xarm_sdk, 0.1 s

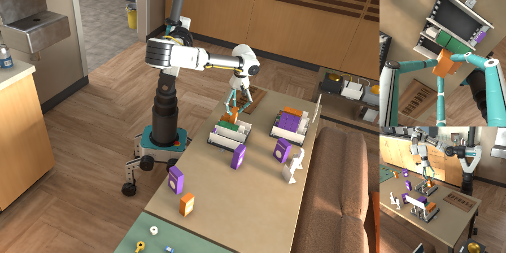R 366 -365 933, 6 10 -99, -94 33 -2, 36, tips 0 -18 196, 26 10 198, -26 9 199. Base. Camera 176 -1575 1781, -1 78 -63, 99 8 8
arm.set_servo_cartesian([366.2, -365.5, 932.8, -178.9, 6.7, -109.1])
arm.set_gripper_position(174)
arm.move_thumb(0.0, -17.8, 196.0)
arm.move_index(26.0, 9.9, 198.5)
arm.move_middle(-25.6, 9.3, 198.6)
base.move(0.0, 0.0, 0.0)

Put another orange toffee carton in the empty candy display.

arm.set_servo_cartesian([365.4, -367.2, 931.0, -178.9, 6.7, -109.1])
arm.set_gripper_position(103)
arm.move_thumb(0.0, -14.7, 195.1)
arm.move_index(3.1, 4.7, 192.5)
arm.move_middle(-2.7, 4.2, 192.6)
base.move(-0.1, -0.2, 0.0)
